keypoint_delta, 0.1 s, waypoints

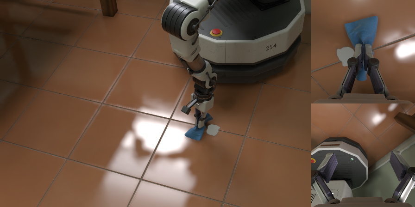R -279 807 1727, 0 100 0, -40 0 92, 96. L 46 1361 1198, -11 99 -11, -70 0 72, 2. Camera 1403, -6 72 69, 100 9 0

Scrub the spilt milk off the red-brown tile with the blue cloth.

R500500500500500500500500500 L503525498501500498494500505
